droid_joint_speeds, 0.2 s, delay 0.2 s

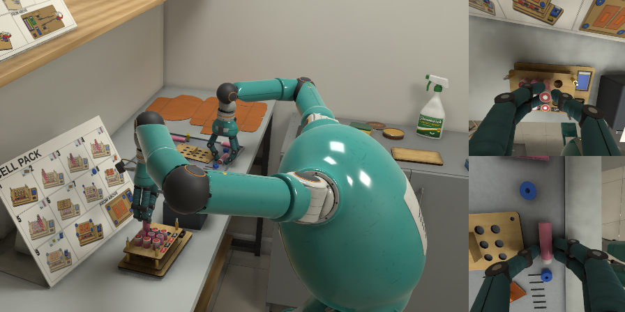R joints 43 96 -8 123 97 -92 -127, 398 -362 22, 2 0 -100, -99 15 -2, 22, tips 0 -20 146, 12 19 146, -12 19 146. L joints 126 79 -81 113 -73 94 -32, 463 226 113, 2 6 -100, -8 -99 -7, 8, tips 0 14 145, 12 -11 147, -12 -12 146. Torso joints 382. Base. Camera 27 1426 858, 17 -90 -41, -98 -21 6

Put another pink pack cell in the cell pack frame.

[0.02, 0.01, 0.01, 0.00, 0.02, -0.02, 0.01, 0.99, 0.000, 0.005, -0.005, 0.000, -0.012, -0.004, 0.000, -0.012, -0.004, -0.09, 0.00, -0.02, 0.05, -0.08, -0.09, 0.02, 1.00, 0.000, 0.000, 0.000, 0.000, 0.000, 0.000, 0.000, 0.000, 0.000, 0.000, 0.000, 0.000, 0.00]
